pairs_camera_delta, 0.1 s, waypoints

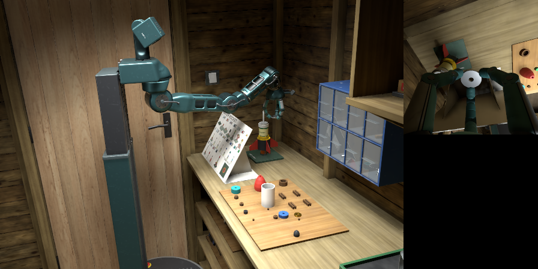R 385 -100 1952, 4 94 33, -50 31 -81, 37, tips 0 -26 152, 23 13 152, -24 14 152. Base. Camera 1627, -5 -95 -32

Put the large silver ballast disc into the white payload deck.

position x=-31 y=-46 z=+63 rotation rx=-0.2 ry=-1.4 rz=-0.8 grip=-15 thumb thumb_x=+0 thumb_y=+5 thumb_z=-2 index index_x=-7 index_y=-4 index_z=-2 middle middle_x=+6 middle_y=-4 middle_z=-2 | base forward=+0 left=+0 turn_left=+0.0
